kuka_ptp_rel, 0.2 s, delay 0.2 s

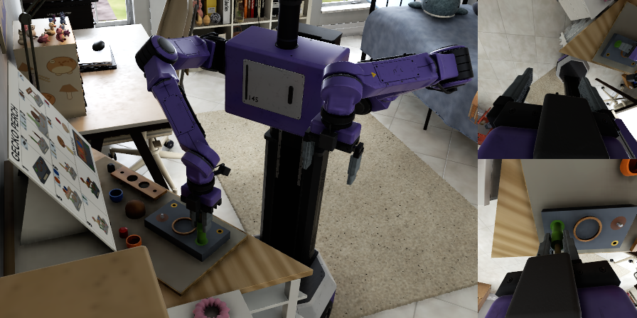R joints 112 5 53 81 -41 -72 82, 546 7 102, 0 0 -100, 0 -100 0, 24. L joints 158 52 39 100 -15 -116 69, 492 310 366, -3 0 -100, -1 -100 0, 94. Torso joints 755. Base. Camera 1390 582 1006, -72 -40 -56, -51 86 3

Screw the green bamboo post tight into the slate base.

R: PTP_REL {A1 2.76, A2 -3.10, A3 -4.05, A4 -0.35, A5 5.26, A6 2.56, A7 18.69}
R: GRIP(12.9)
L: PTP_REL {A1 0.05, A2 -0.02, A3 -0.02, A4 -0.13, A5 0.12, A6 -0.13, A7 -0.04}
SET_torso({t1 -0.9})
